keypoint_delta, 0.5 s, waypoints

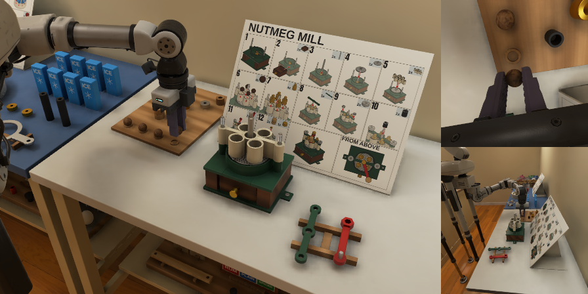R -110 586 861, 0 100 0, 48 0 88, 20. Base. Camera 645, -1 60 80, 100 1 0

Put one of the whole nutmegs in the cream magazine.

R623355420510501517491501483 B500500500
